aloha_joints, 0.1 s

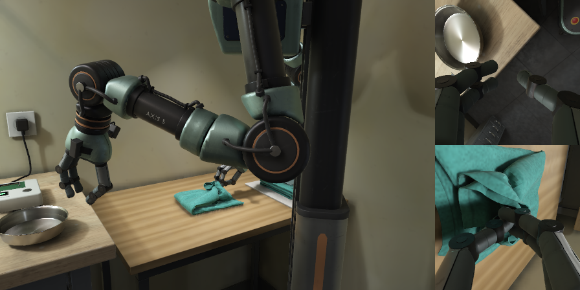R joints -43 38 69 141 -43 -135, 190 -409 64, 59 48 -65, 51 42 76, 0, tips 0 -1 144, 12 -2 144, -12 8 146. L joints -19 10 132 17 -93 -4, 367 221 262, 31 -17 -94, -92 18 -34, 22, tips 0 20 145, 12 -19 147, -12 -19 146. Torso joints 909. Base. Camera -2 806 520, 16 -96 -24, -99 -17 1
[-0.340, 0.172, 2.303, 0.302, -1.617, -0.062, 0.18, 0.000, 0.020, 0.145, 0.012, -0.019, 0.147, -0.012, -0.019, 0.146, -0.744, 0.659, 1.202, 2.455, -0.746, -2.352, 0.00, 0.000, -0.001, 0.144, 0.012, -0.002, 0.144, -0.012, 0.008, 0.146, 0.909, 0.000, 0.000, 0.000]

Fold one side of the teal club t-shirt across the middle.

[-0.341, 0.172, 2.303, 0.303, -1.616, -0.061, 0.18, 0.000, 0.021, 0.145, 0.012, -0.020, 0.147, -0.012, -0.019, 0.146, -0.652, 0.608, 1.046, 2.452, -0.857, -2.419, 0.00, 0.000, 0.024, 0.127, 0.012, -0.018, 0.134, -0.012, -0.015, 0.134, 0.909, 0.000, 0.000, 0.000]
